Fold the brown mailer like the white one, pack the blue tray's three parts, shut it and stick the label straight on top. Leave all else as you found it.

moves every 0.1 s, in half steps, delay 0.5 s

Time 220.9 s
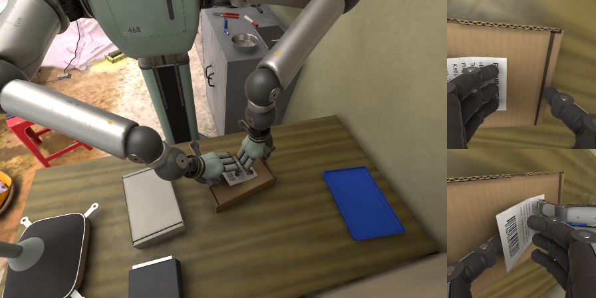C556 R506642324559574531565433536033t500470644i523517646m500521647r477519646e394563326 L529647336511599501588490546052t500535645i523466647m500465647r477465647e563540384

Rt500505500 Li500498501m500498501
Rt500505500 Li500498501m500499501
Rt500505500 Li500499501r500499501
Rt500504500
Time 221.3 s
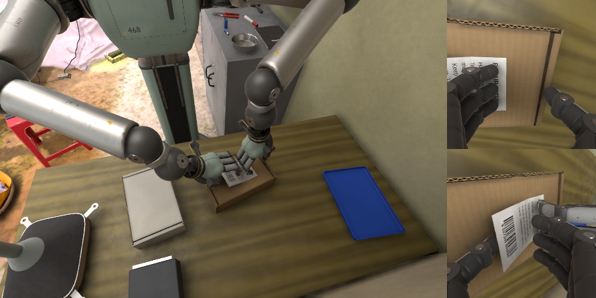C556 R506642324559574531565433536037t500467645i523520646m500521647r477521646e394563326 L529647336511599501588490546052t500535645i523465647m500465647r477465647e563540384

Rt500504500 Lr500500501
R498498499
R494498498 Lm500499500r500499500
R494498498 Lr500499500
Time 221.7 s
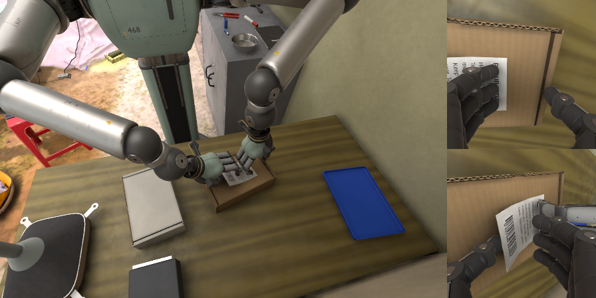C556 R506641324559574531565433536032t500472645i523521646m500521647r477521646e394563326 L529647336511599501588490546052t500535645i523466647m500466647r477466647e563540384

R496498499 Lr500500501
Lr500500501
hold
Rt500499500 Lm500500501
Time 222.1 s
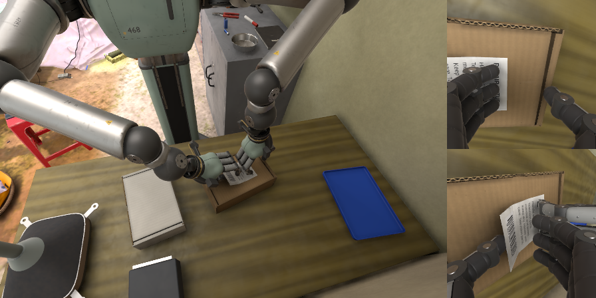C556 R505641324559574531565433536028t500476645i523521646m500521647r477521646e394563326 L529647336511599501588490546051t500535645i523467647m500466647r477466647e563540384

Rt500499501 Li500499501r500501501
Lr500501500
R497498501
R496498501t500501500 Li500499500
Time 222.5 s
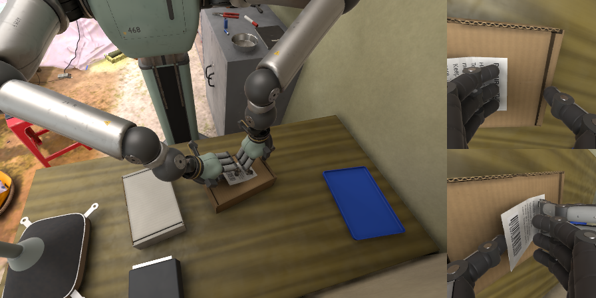C556 R505641324559574531565433536027t500476645i523521646m500521647r477521646e393562326 L529647336510599501588490546051t500535645i523466647m500466647r477466647e563540384

R496498501t500502499
R496498499
hold
hold
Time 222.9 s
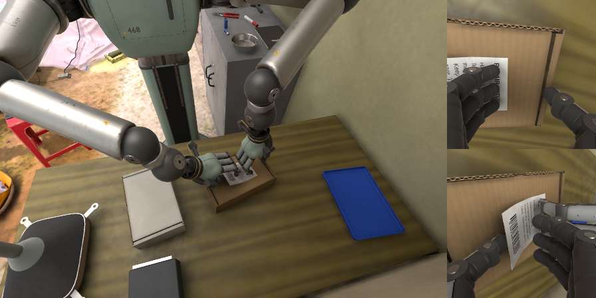C556 R505641323559574531565433536028t500475645i523521646m500521647r477521646e393562326 L529647336511599501588490546051t500535645i523467647m500467647r477467647e563540384

hold
hold
hold
R501500503
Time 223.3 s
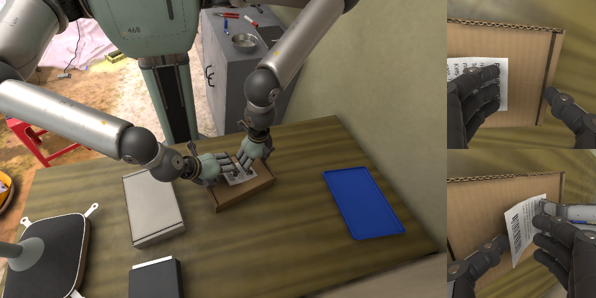C556 R504641323559574531565433536027t500477645i523521646m500521647r477521646e392562326 L529647336511599501588490546051t500535645i523467646m500467646r477467646e563540384

hold
Lr500501501
R499500502 Li500498501
hold
R497500501
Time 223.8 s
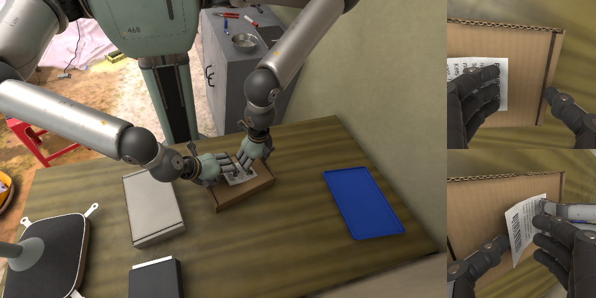C556 R504641323559574531565433536026t500477645i523521646m500521647r477521646e392562326 L529647336511599501588490546051t500535645i523467646m500467646r477467646e563540384

R491498497 Lr500501500
R482496491
R469496485499500502500
R459496479499500504500
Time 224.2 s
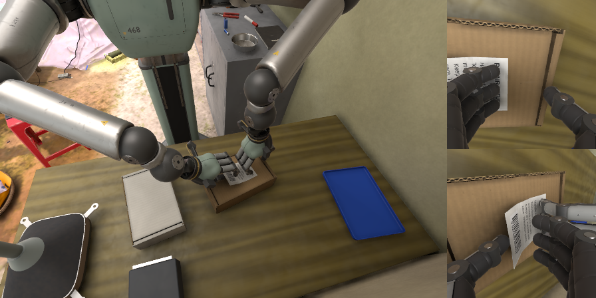C556 R504641323559574531565433536026t500477645i523521646m500521647r477521646e392562326 L529647336511599501588490546051t500535645i523467646m500467647r477467647e563540384

R442498471497502508500
R433504468497504509500 L506512508
R438520472497504509500e473490499
R456534480495502507500e487498500 L504510506
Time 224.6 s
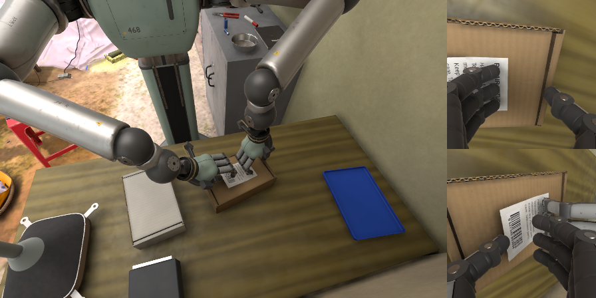C556 R501641322559574531565433536026t500477645i523521646m500521647r477521646e391562326 L529647336511599501588490546051t500535645i523467647m500467647r477467647e563540384

R478544490
R494548498
R501534503
R501520503
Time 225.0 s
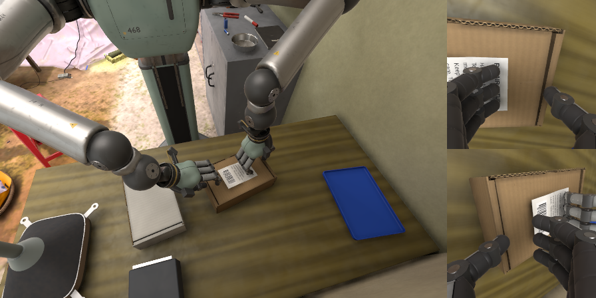C556 R488642315556578528569438536026t500477645i523521646m500521647r477521646e383559326 L529647336511599501588490546051t500535645i523467647m500467647r477467647e563540384

R499512502
hold
Rm500498500 L504510506
Ri500498500r500498500
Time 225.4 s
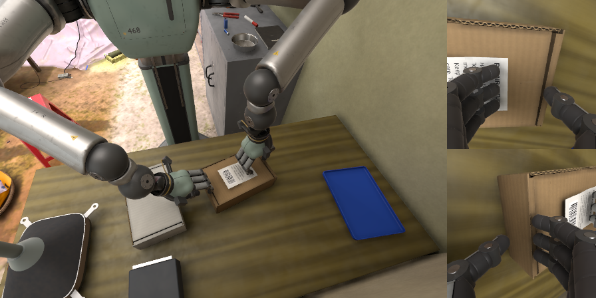C556 R484651313554580527571440536026t500477645i523521646m500521647r477521646e381562326 L529647336511599502588490546051t500535645i523467647m500467647r477467647e563540384

Rm500497500 L503510503
R501510503i500497500r500497500 L494510494
R501512503 L484510479501502496500
R499514502i500497500m500497500 L468508470r500499501
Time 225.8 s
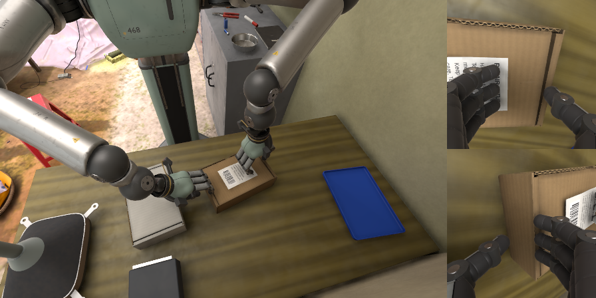C556 R484651313555579527570439536028t500477645i523523646m500523647r477523646e382563326 L529647336511599502588489546051t500535645i523467647m500467647r477467647e563540383

R499516504m500497500 L458508468m500495501r500497501
R499518504i500497500 L451508470i500494502m500494501
L449508471i500492502m500493501r500494501e451504459
Rr500497500 L448510473i500490502m500491502e450504461
L449510476i500489502m500491502r500492502
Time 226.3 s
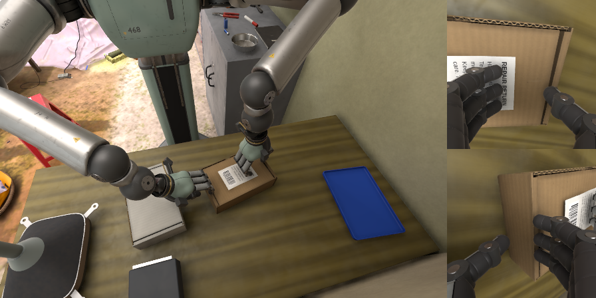C556 R485651313555579527570439536027t500477645i523522646m500522647r477521646e382563326 L527647333512599502589489545047t500535645i523470646m500471646r477470646e561540381

Ri500496500m500496500 L460508482i500489501m500491501r500493501
L472510488i500489501r500493501
L485510495i500490501m500492501
L494510500r500494501
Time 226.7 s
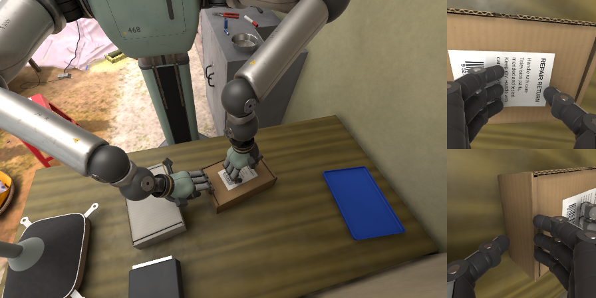C556 R485652313555579527570438536027t500477645i523522646m500522647r477521646e382563326 L517647327512599502588488545047t500535645i523471646m500470646r477470646e553541374

Lm500493501r500494501
hold
Ri500496500 Lr500494501
Ri500495500 L498510512
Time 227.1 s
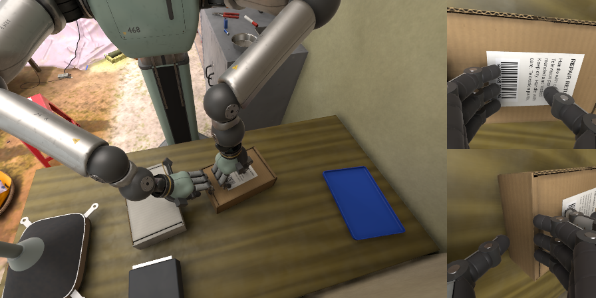C556 R485651313556579527570438536027t500477645i523522647m500522647r477522646e382563326 L509647323512599502588488545050t500535645i523468646m500467646r477468647e546541369

R499516504 L500510525
L511510534
Rm500495499r500497500 L528510535
R499514504r500496500 L543512534i500499501m500500501r500499500
L552512533i500504501m500503500r500502500
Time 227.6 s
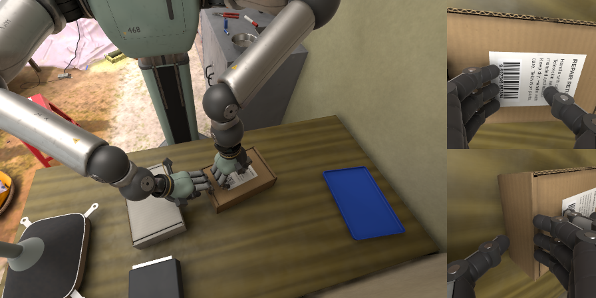C556 R485651313556579527570438536027t500477645i523522647m500522647r477521646e382563326 L509647323512599502588489545051t500535645i523467646m500466646r477467647e545542368

Ri500494499 L556512533i500508501m500505500r500503500e526498522
L557512531i500511501m500506500r500505500
L554510527i500513500m500505499r500504499
L556512528i500519500
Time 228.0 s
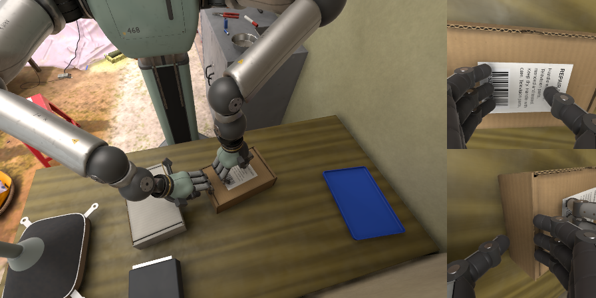C556 R484651313556579527570438536027t500477645i523522647m500522647r477522647e382563326 L513647329511599501589490545058t500535645i523456647m500460647r477462647e552541373

Ri500491498m500492498r500494499 L552510520i500527500
Ri500490498m500491498r500493499 L542510506i500524499m500501500
Ri500490497r500493498 L530508494i500519498
Ri500490497m500491497 L519508488
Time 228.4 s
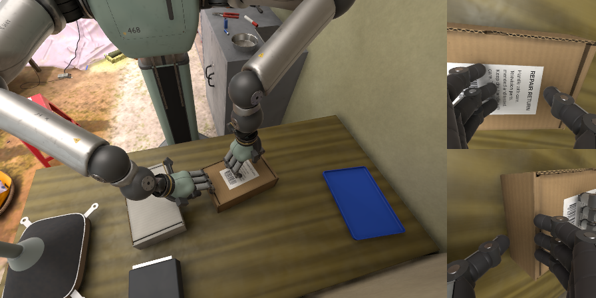C556 R485651313555579527570438536028t500477645i523524648m500523647r477523647e382563326 L521647333510600501589491545053t500535645i523449647m500464647r477465647e558540378

Ri500490496m500491497 L511506493i500498500
Ri500490497r500494499 Li500491501
Ri500489497r500495499 Li500490501
Rm500492498 Li500493501m500502501r500501501
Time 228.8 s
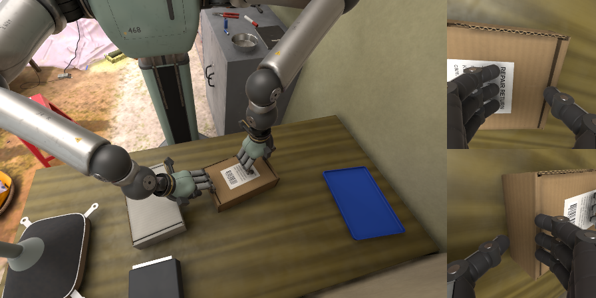C556 R486651313555579527570438537028t500477645i523524648m500523647r477523648e382563326 L530647336511599502589490545051t500535645i523471647m500467646r477467646e563540384

R491512501t500498500i500492497m500494498r500498499 L505504504t500501500i500495501m500501501r500500501
R491500501t500494500i500496497m500499498r500503499 L505492504t500505500i500492500m500497501r500496501
R489482502t500491500i500501497m500504499r500508500 L506476506t500508499i500488499m500492500r500492500
R481460510t500489500i500508499m500511500r500514501 L512458515t500509500i500490500m500491500r500491500
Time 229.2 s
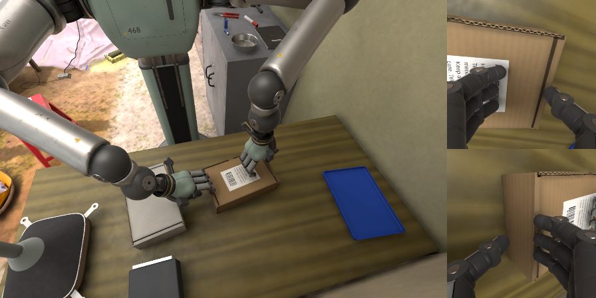C556 R486651313556579527570438536027t500477645i523523647m500521647r477520646e382563326 L532647334511599501589489545052t500535645i523471646m500465646r477466646e563541384

R469438517t500488500i500515501m500516501r500515501 L523446531t500506500i500495500m500494500r500494500e522468535
R448432526i500515502m500513501r500511501 L538444554e534468554
R437432529t500494500m500509501 L551446567e543476570
R442444526 L556450569e540474578
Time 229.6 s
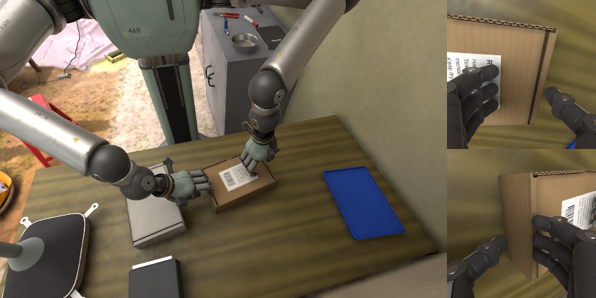C556 R485651313555579527571439536028t500474645i523520645m500520645r477521645e382563326 L532646334512599502589488545055t500537645i523464647m500464647r477464647e563540384

R455460518 L554456564e532470577
R475478510 L542466551e522482559
R490490505 L530476536
L513488517
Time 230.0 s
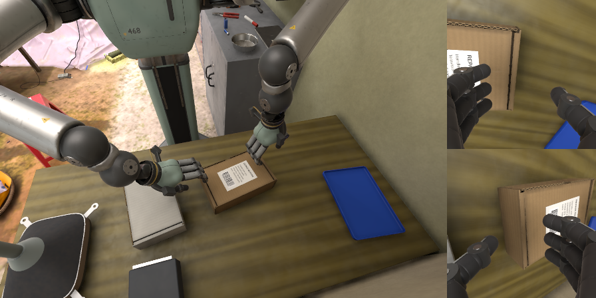C556 R476639316554580526571440536055t500463645i523534646m500535646r477536647e372556326 L539635342513599502588488545069t500544645i523457647m500457647r477457647e568534392

R497500501
hold
L497500501
hold
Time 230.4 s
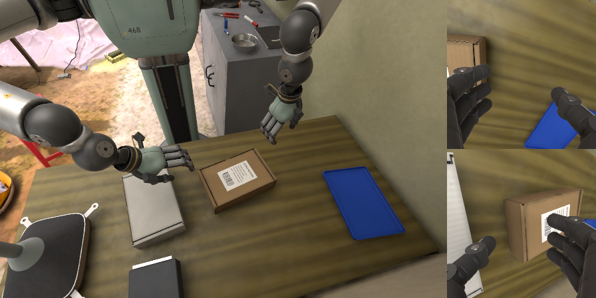C556 R468631320554580526571440537059t500461645i523537646m500538647r477537647e361551329 L550626355512599502589488545069t500544645i523457647m500457647r477457647e576529410

hold
hold
L499500502
hold
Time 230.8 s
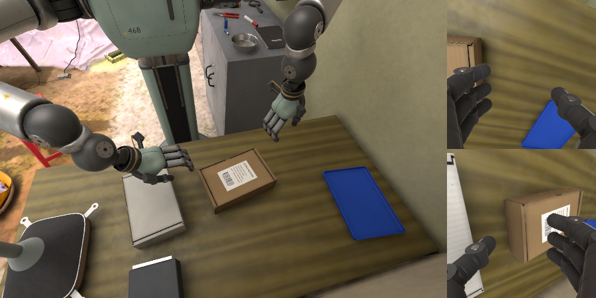C556 R468631320554580527571440536060t500461645i523537646m500538647r477537647e361551329 L551626356513599502588488545069t500544645i523457647m500457647r477457647e578529412

R497498503 L499498502
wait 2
L483514481
L466530458500502500500
L455542442500504500500
L449546433
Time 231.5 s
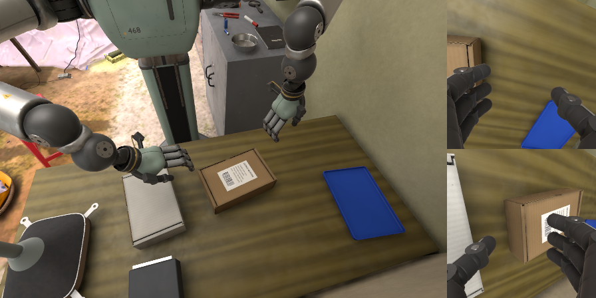C556 R468631320554580527571440536060t500461645i523537646m500538647r477537647e361551329 L551626356513599502588488545069t500544645i523457647m500457647r477457647e578529412

L449548433500502500500
L453544441498504499500e449518423
L466538458
L479534476
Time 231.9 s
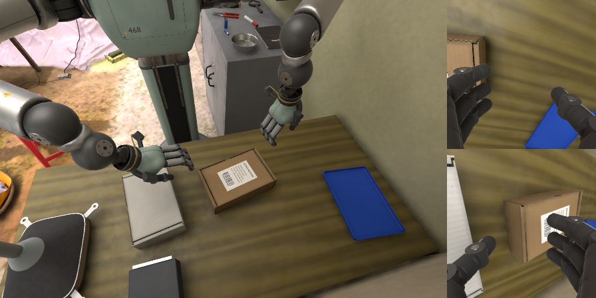C556 R468631320554580527571440536060t500461645i523537646m500538647r477537647e361551329 L547630350513599502589488544069t500544645i523457647m500457647r477457647e573530402

L491530490
L498524499
L501518503
R499500502 L499514504
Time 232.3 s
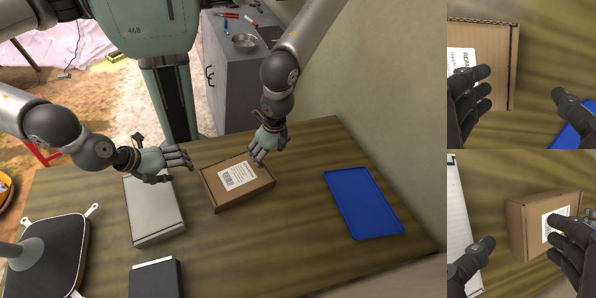C556 R468631320554580527571440536060t500461645i523537646m500538647r477537647e361551329 L538640337513599503590487542069t500544645i523457647m500457647r477457647e565533389

L501514504m500499500r500499500
L502512505503500499500
L502512505
Li500498501m500497500r500497500
